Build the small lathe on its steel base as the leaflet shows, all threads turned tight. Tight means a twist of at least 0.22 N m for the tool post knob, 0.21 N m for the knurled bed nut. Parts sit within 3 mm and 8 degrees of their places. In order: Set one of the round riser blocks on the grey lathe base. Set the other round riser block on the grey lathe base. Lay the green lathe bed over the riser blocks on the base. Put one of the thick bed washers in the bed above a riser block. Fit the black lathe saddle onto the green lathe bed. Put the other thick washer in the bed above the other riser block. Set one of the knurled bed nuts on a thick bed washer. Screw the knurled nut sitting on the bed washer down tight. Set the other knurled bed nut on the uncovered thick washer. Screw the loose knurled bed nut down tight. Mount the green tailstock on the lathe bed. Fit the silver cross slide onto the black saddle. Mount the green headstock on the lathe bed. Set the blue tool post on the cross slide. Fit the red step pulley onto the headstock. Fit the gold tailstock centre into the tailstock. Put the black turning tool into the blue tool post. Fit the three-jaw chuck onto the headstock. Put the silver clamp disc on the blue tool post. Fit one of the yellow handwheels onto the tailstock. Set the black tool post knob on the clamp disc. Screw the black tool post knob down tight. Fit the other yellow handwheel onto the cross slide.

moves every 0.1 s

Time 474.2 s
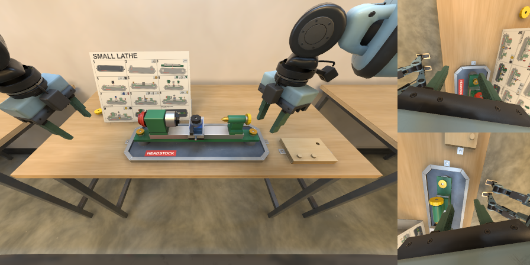C546 R552561324499600500536500407047e611501278 L413563325502598518513482597069e363524258 E500546

R547499488500490499500 L489505519504466492500
R534500491500492499500 L489506518503466492500
R521500494500495500500 L489506518503467492500e500500500
R510499498 L489506519504467491500
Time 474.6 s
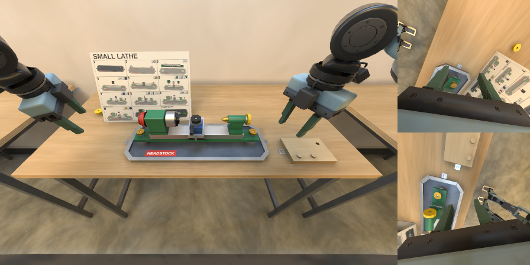C546 R565561321499600500545501411047e623507269 L408565333503597524463478590069e362525258 E500546

L489506519504466490500
L490507518503467489500
L490506518503467489500
L490505518503467489500
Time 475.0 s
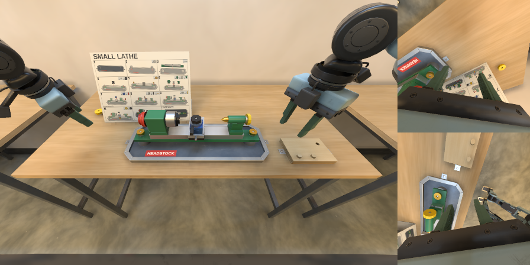C546 R566561321499600500545500411047e623507268 L404568341504595531422484560069e363527259 E500546

L490505518503467488500e501502502
L489506518503467488500e501501502
R500500500 L489506518503468487500e501501502
L490506518503468487500
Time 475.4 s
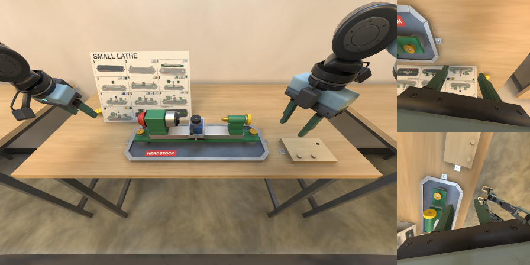C546 R566561321499600500545500411047e623506268 L399570349505593537401499516069e363527259 E500546

L491505517503470487500
L494503510502482492500
hold
hold
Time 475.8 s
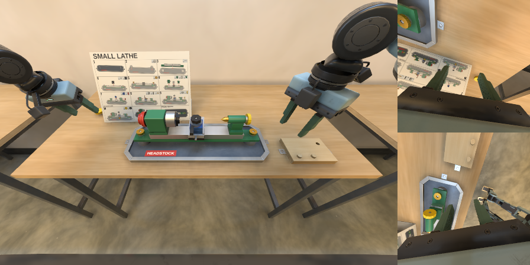C546 R566561321499600500545500411047e623507268 L397572352505592540401508493069e363529260 E500546

L500500500500500500500
L500500502500498499500
L496502508501487494500
L492505514502475488500
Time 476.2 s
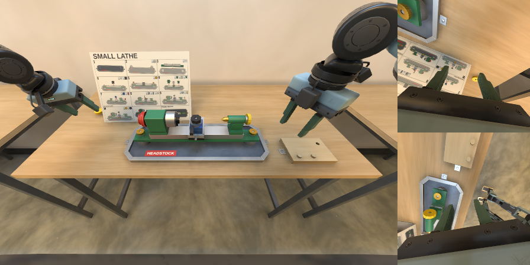C546 R566561321499600500545500411047e623507268 L397572354505591541402512486069e363529261 E500546

L489506517503470485500
L489506518503470484500
L489505518503469483500e502501504
L490506518502469483500
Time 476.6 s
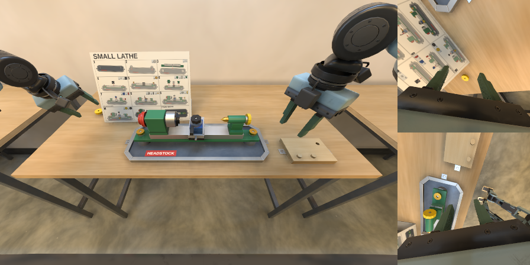C546 R566561321499600500545500411047e623507268 L392575362506588547427536442069e364531263 E500546

L490505518502470483500
L489507518502470482500
L489505518503471482500
L490505518503471481500
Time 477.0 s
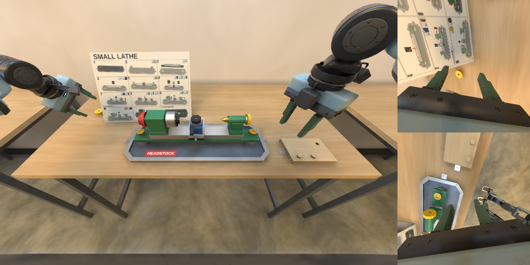C546 R566561321499600500545500411047e623507269 L387578370507585553471552420069e366533266 E500546

L490505518502471481500e504503506
L489506518502471480500e505501508
L489505518502472480500
L490504518502473479500
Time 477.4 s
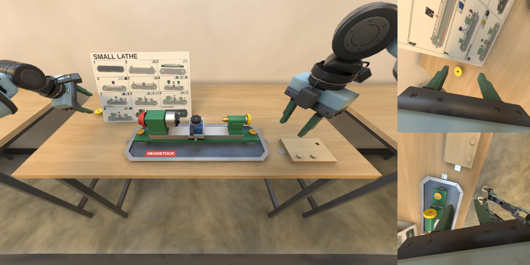C546 R566561321499600500545500411047e623507268 L383580378508581558522555420069e368534269 E500546

L489508517502472479500
L490506518502472479500
L490506518502473478500
L489506518502474477500
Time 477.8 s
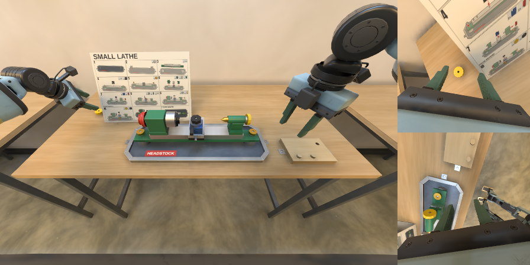C546 R566561321499600500545500411047e623507269 L378583385508577563567542440069e371537273 E500546

L489507518502474477500
L490508518502474477500
L490511517501475477500e512506514
L490514517501476478500
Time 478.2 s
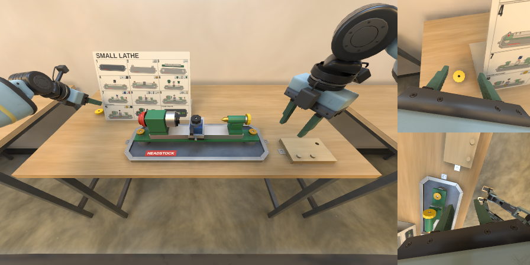C546 R566561321499600500545500411047e623507269 L374586393509573568595514472069e375541278 E500546

L491518515501481483500
L494519510501488488489
L497511504501494494500
L499504501
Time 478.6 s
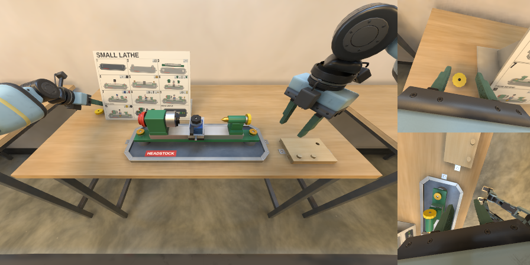C546 R566561321499600500545500411047e623507268 L372592396509570570599500487058e380545282 E500546

hold
hold
hold
L498506500
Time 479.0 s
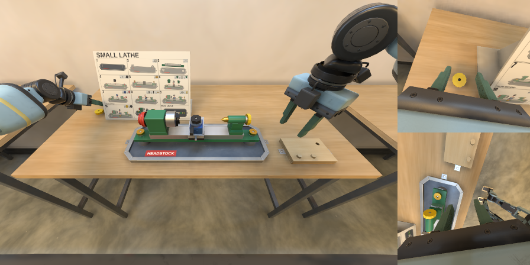C546 R566561321499600500545500411047e623507268 L372592396509570570599500487058e380545282 E500546

L497514499
L497521499
L498524500
L500520500
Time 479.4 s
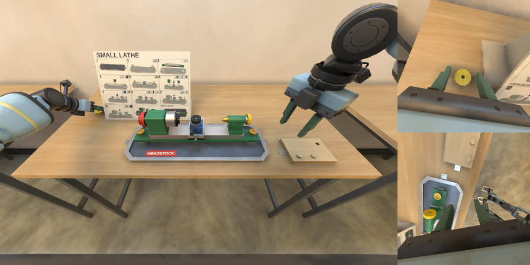C546 R566561321499600500545500411047e623507268 L371601396509571570599500487058e381549283 E500546

L500514500
L499506500
hold
hold
L501500500499500500460
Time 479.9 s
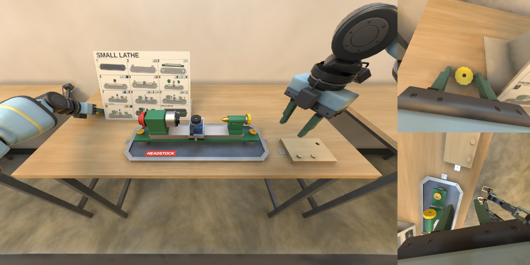C546 R566561321499600500545500411047e623507268 L371604396509570570599500487058e382551283 E500546

L500500500499500500460
L500500500500500500460
L500500500500500500460
hold
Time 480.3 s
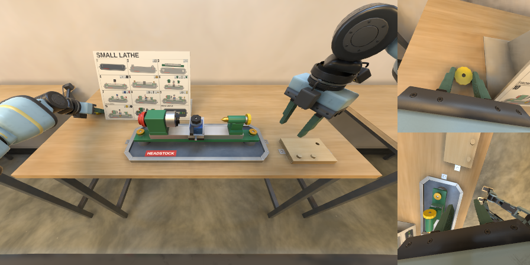C546 R566561321499600500545500411047e623507269 L371604396509571570599500487038e383551283 E500546

hold
L500489500
L501476500
L502460499501501501500
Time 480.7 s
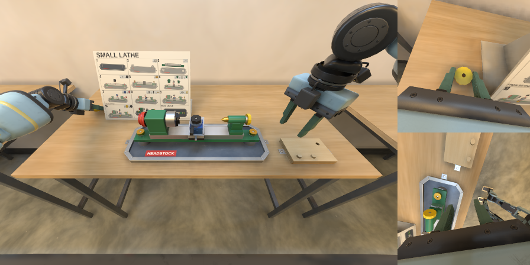C546 R566561321499600500545500411047e623507268 L371597396509571570599500487038e381549283 E500546

L503449497501502502500e487472492
L507443495500503503500
L512444492500505505500
L518449488501509509500
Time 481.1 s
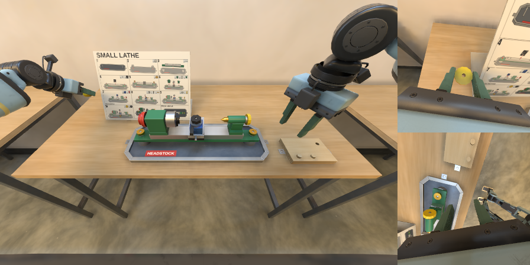C546 R566561321499600500545500411047e623507269 L375574393508571570598507481038e376537279 E500546

L523452485501512512500
L531459480502515515500
L538467476502518519500e487481482
L542478473502520521500
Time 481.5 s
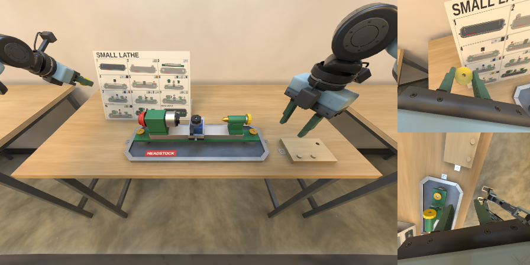C546 R566561321499600500545500411047e623506268 L389557384508571570586531460038e370528271 E500546

L546486471502522523500
L547494470502523524500
L548499470502523524500
L549501470502523524500e498493495
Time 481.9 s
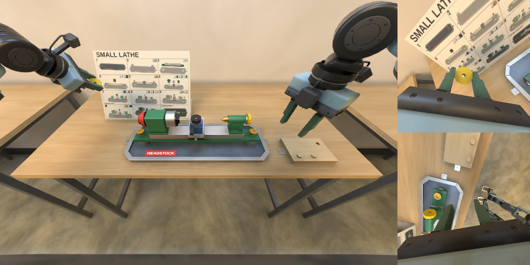C546 R566561321499600500545500411047e623506268 L409554371506571571553558438038e367526266 E500546

L550500469502524524500
L549500469501524524500
L548502469501523524500
L548501470501523523500e509487509
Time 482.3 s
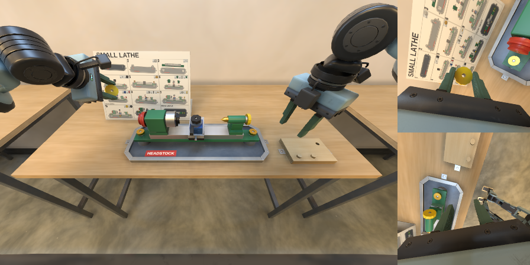C546 R566561321499600500545500411047e623507268 L429555358506571570505570429038e368523267 E500546

L549501470501523524500
L548500470502523524500
L548501469502523524500
L548500469501523524500e526478520
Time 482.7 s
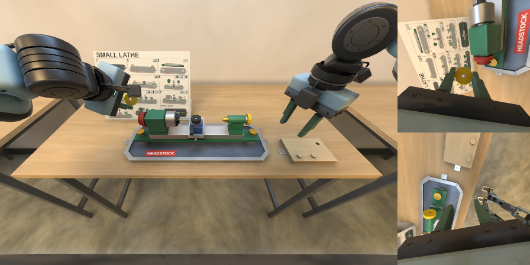C546 R566561321499600500545500411047e623507268 L450555344505571571457565438038e375517274 E500546

L548500469501523524500e530476521
L548500470501523523500e535476521
L548501470501523523500e539476521
L548502470501523524500e546476521
